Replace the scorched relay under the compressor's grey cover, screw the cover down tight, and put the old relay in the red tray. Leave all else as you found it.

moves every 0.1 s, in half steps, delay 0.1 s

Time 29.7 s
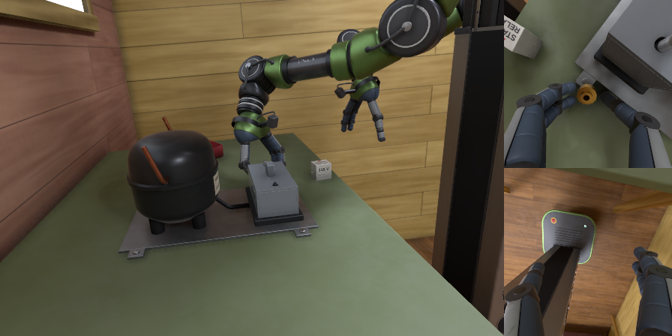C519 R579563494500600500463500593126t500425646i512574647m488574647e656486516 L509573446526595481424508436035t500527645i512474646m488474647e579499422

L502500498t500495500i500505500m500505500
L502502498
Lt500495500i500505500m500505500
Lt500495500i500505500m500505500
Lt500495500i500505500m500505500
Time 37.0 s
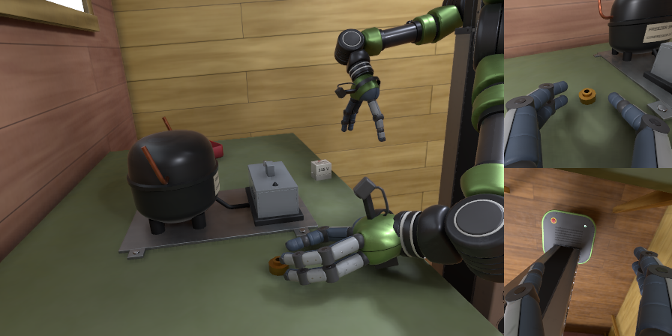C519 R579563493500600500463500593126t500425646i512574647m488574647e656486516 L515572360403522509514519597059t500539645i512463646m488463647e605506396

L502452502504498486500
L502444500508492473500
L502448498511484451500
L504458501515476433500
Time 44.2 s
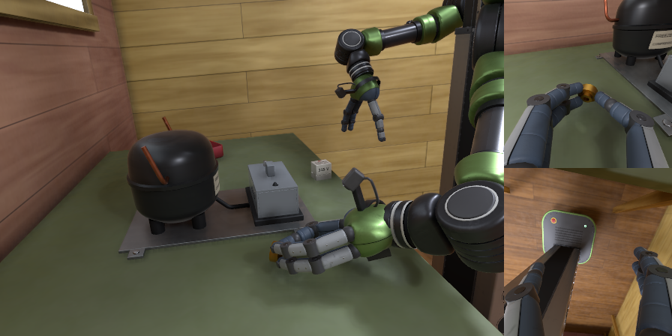C519 R579563493500600500463500593126t500425646i512574647m488574647e656486516 L512570358404525509514516598016t500518644i512484647m488486646e605506396

L500506502497500504500
hold
hold
Lt500489496i500512495m500512495
Lt500492498i500510496m500510496
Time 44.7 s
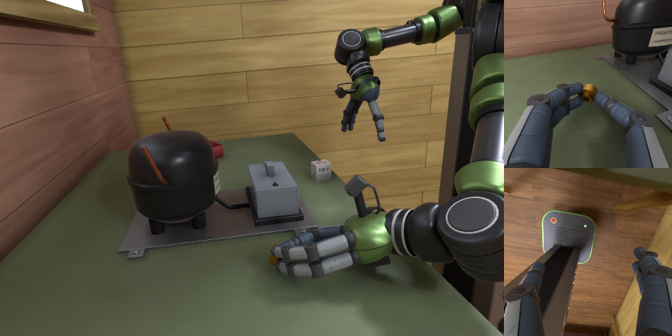C519 R579563493500600500463500593126t500425646i512574647m488574647e656486516 L512571358403522509513518597016t500518644i512484647m488486646e604506394

hold
hold
L500502500496502499500t500490497i500509497
L500508498490502499500
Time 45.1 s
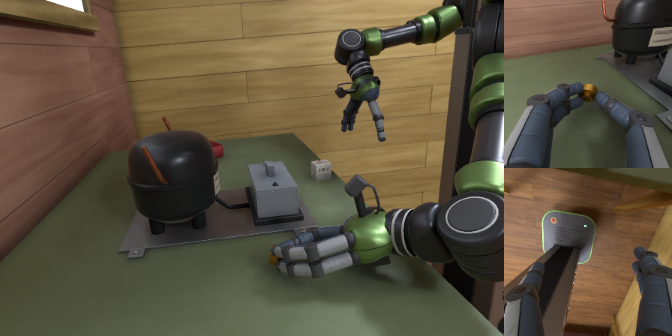C519 R579563493500600500463500593126t500425646i512574647m488574647e656486516 L512571358403523509513518597017t500520645i512485647m488486646e604506394

L500512498488504498500
L500512498488502498500
L500510500
L500510500
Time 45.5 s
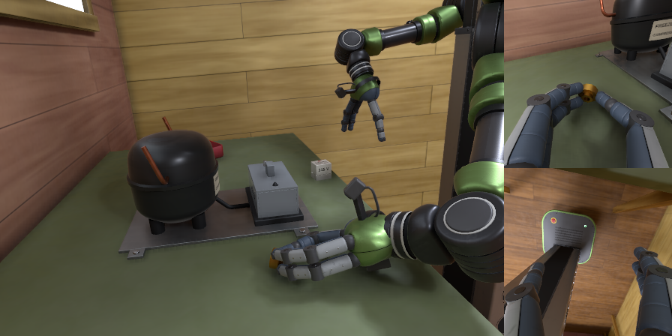C519 R579563493500600500463500593126t500425646i512574647m488574647e656486516 L512573358403524509515523596017t500519645i512485647m488486646e604506394

L500508502498500500500
hold
hold
hold
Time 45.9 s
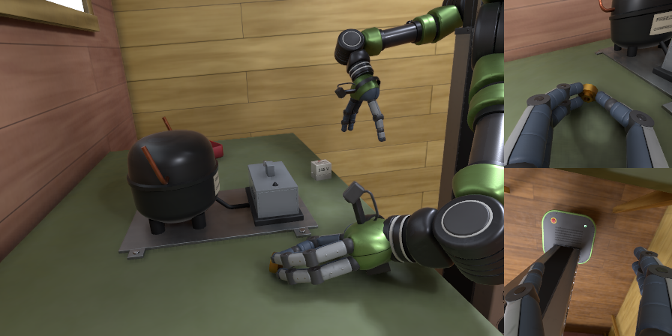C519 R579563493500600500463500593126t500425646i512574647m488574647e656486516 L512574358403524509515525596017t500519645i512485647m488486646e603506393

hold
hold
L502500500
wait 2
Lt500493498i500507498m500508497
Lt500498499i500502499m500503499
Lt500501500i500499500m500499500
Lt500502500i500498500m500498500
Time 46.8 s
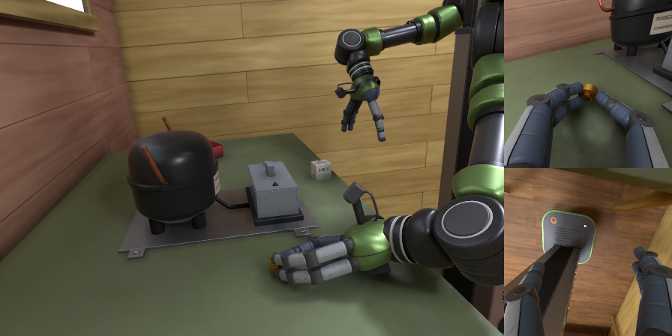C519 R579563493500600500463500593126t500425646i512574647m488574647e656486516 L512574358403524509515525596017t500520645i512484647m488486646e603506393

Lt500503500i500497500m500496500
Lt500504500i500496500m500495500
Lt500512500i500486499m500486500
Lt500509500i500488499m500487500
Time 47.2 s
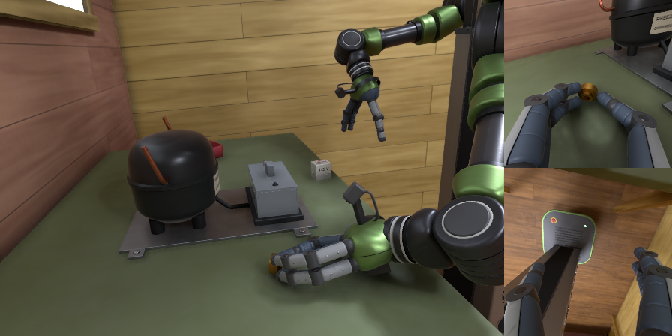C519 R579563493500600500463500593126t500425646i512574647m488574647e656486516 L512574358403524509515525596024t500523645i512481647m488482646e603506393

Li500491500
Lt500503500i500497500
hold
hold
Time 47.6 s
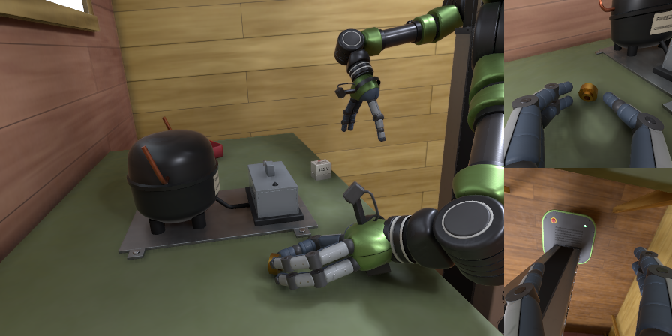C519 R579563493500600500463500593126t500425646i512574647m488574647e656486516 L512574358403524509515525596045t500531645i512469647m488470646e603506393

L500498502t500502500
L500496502
hold
L500494500t500502501
Lt500501500
L502494500t500499500
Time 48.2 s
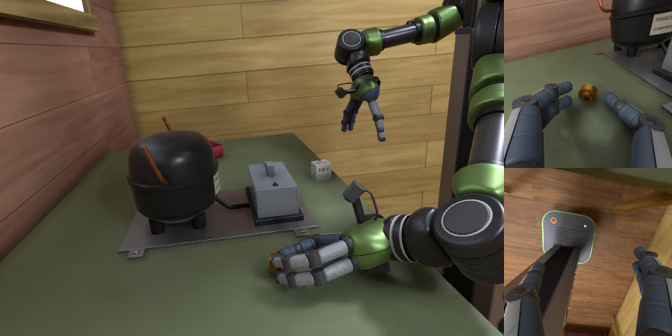C519 R579563493500600500463500593126t500425646i512574647m488574647e656486516 L512574358403524509515525596046t500533645i512469646m488470646e604506394

hold
hold
hold
L500482502t500504500i500495500m500495500
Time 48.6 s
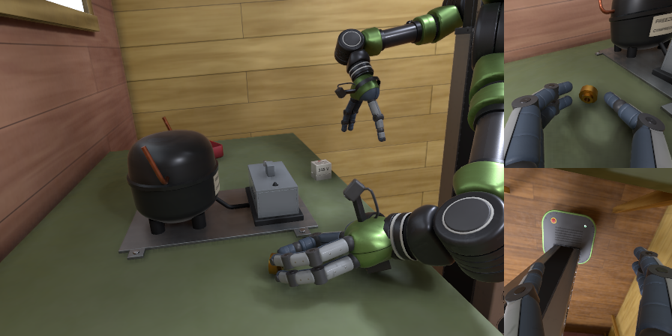C519 R579563493500600500463500593126t500425646i512574647m488574647e656486516 L512573358403524509515525596046t500533645i512469646m488470646e604506394

L500466502t500507500i500493500m500492500
L500450502501498494500t500506500
L502446502504496484500i500496500
L500450502509488463500
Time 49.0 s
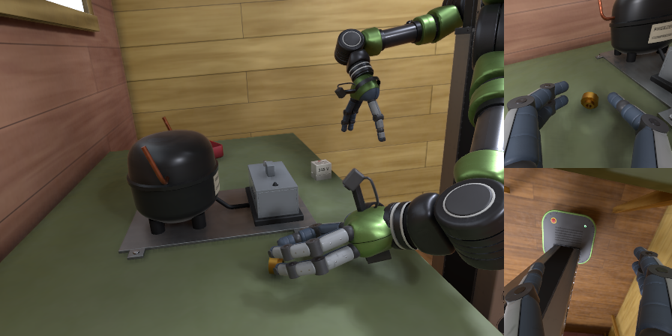C519 R579563493500600500463500593126t500425646i512574647m488574647e656486516 L512568358404525509515524596058t500538645i512463646m488463646e606506396

L500458502514478445500
L500468502520468430500
L500476500521458422500
L498482500523448420500
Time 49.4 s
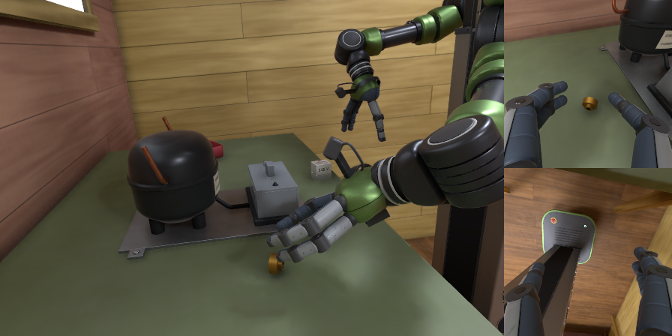C519 R579563493500600500463500593126t500425646i512574647m488574647e656486516 L512563358414551502510514599060t500539645i512462646m488462646e610507403

L498488502525440421500
L498492502526430425500
L498494502526422431500
L498496502527416437500
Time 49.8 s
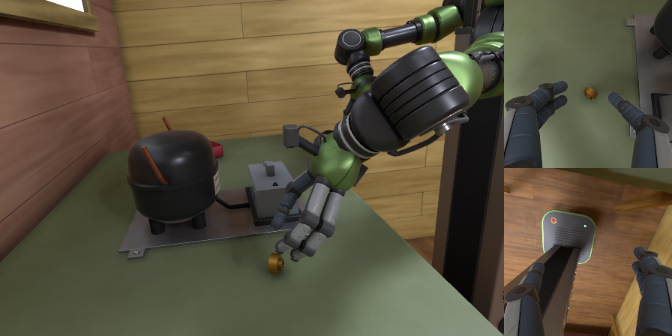C519 R579563493500600500463500593126t500425646i512574647m488574647e656486516 L512562358444582488482502598060t500539645i512462646m488462646e611507404

L498498502528410441500
L496500499531404448500
L496504499533400454500
L496508497531398462500
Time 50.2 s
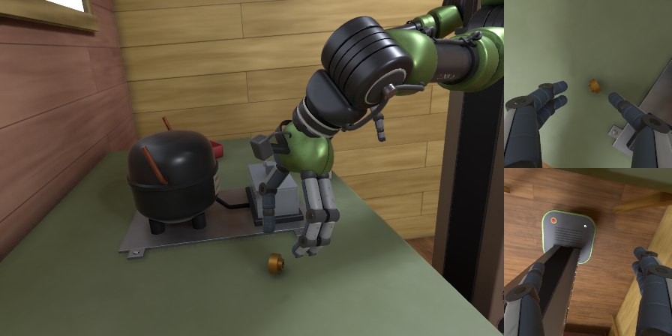C519 R579563493500600500463500593126t500425646i512574647m488574647e656486516 L512563357480597483439501579060t500539645i512462646m488462646e607506400

L498514500530402470500
L500528500525418479500
L500542500518440486500
L502546500511464491500
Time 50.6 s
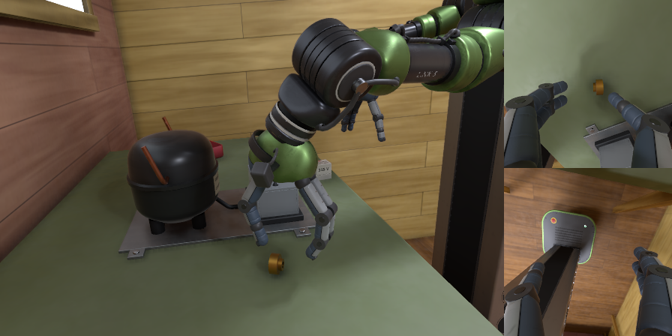C519 R579563493500600500463500593126t500425646i512574647m488574647e656486516 L513565357502600494409504541060t500539645i512462646m488462646e602506397

L502542500505482497500
L502530500
hold
L502508502
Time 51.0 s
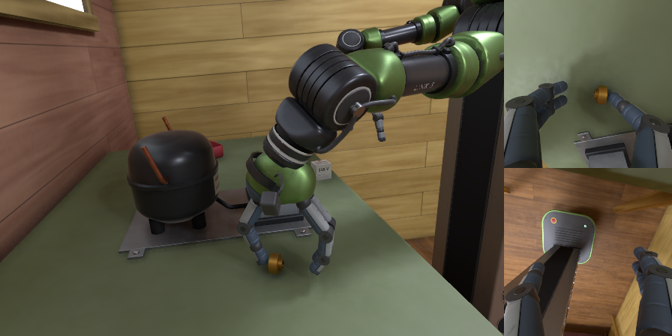C519 R579563493500600500463500593126t500425646i512574647m488574647e656486516 L513572357505600498405505531060t500539645i512462646m488462646e600506396

hold
hold
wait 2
L504496499
L508492497
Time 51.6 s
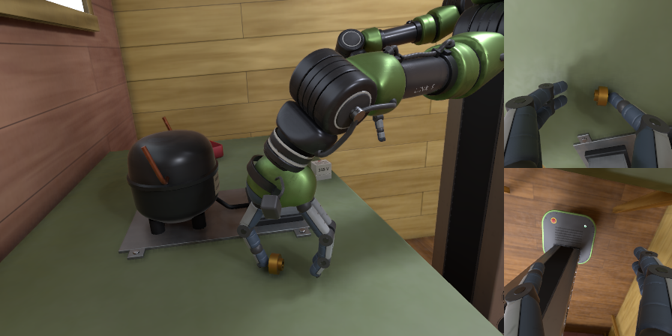C519 R579563493500600500463500593126t500425646i512574647m488574647e656486516 L513573357505600498405505531060t500539645i512462646m488462646e600506397

L513488496
L515486496
L515486496
L515486496
